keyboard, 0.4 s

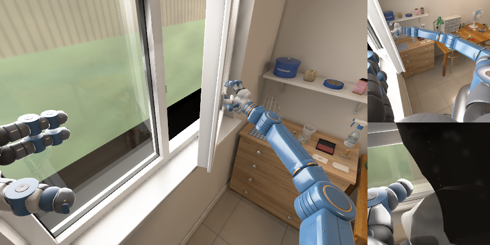R 189 370 743, -56 -19 80, 23 -97 -7, 39, tips 0 -32 116, 15 30 118, -15 30 117. L -167 178 173, 86 20 47, 48 0 -88, 115, tips 0 72 116, 15 -71 117, -15 -71 117. Camera 1789, 0 58 81, 100 0 0

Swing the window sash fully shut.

R> d18 f16 s8 k8 q2 l4
